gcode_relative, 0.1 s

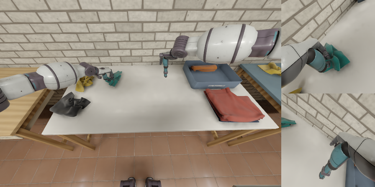R 777 -170 1002, 0 1 -100, 99 13 0, 85, tips 21 -14 152, 22 129 153, 8 54 93. L 838 283 832, 10 -6 -99, -86 49 -12, 5, tips 21 -51 149, 30 -75 153, 6 -78 153. Base. Head 0 52. Camera 164 -1 1481, 62 0 -79, 0 -100 0

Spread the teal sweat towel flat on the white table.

T1 G91 G1 X0.0 Y0.0 Z0.0 A0.0 B0.0 C0.0 S85.4
T2 G91 G1 X0.0 Y0.0 Z0.0 A0.0 B0.0 C0.0 S0.0
T2 M100 (thumb) -0.3 -1.6 -0.6
T2 M100 (index) 0.2 1.7 -0.7
